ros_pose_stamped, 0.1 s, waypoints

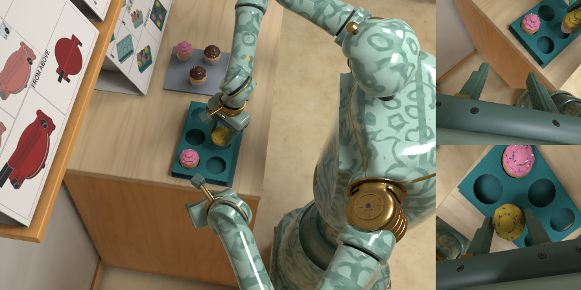R 427 -55 104, 16 9 -98, 84 -54 9, 48. L 442 177 159, 36 -51 -79, -82 -58 0, 60. Base. Camera 354 730 1326, 5 -52 -85, -99 -14 2
right_pose: {position: {x: 0.4265, y: -0.0550, z: 0.1042}, orientation: {x: 0.871, y: 0.482, z: 0.092, w: 0.000}}
right_gripper: {position: 0.0478}
left_pose: {position: {x: 0.4416, y: 0.1772, z: 0.1588}, orientation: {x: 0.839, y: -0.435, z: 0.290, w: 0.151}}
left_gripper: {position: 0.0600}
base: {forward: 0.0000, left: 0.0000, turn_left: 0.000}

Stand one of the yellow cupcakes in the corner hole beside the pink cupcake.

right_pose: {position: {x: 0.4274, y: -0.0438, z: 0.1038}, orientation: {x: 0.881, y: 0.456, z: 0.126, w: -0.021}}
right_gripper: {position: 0.0469}
left_pose: {position: {x: 0.4411, y: 0.1772, z: 0.1587}, orientation: {x: 0.840, y: -0.432, z: 0.292, w: 0.150}}
base: {forward: 0.0001, left: 0.0003, turn_left: 0.000}
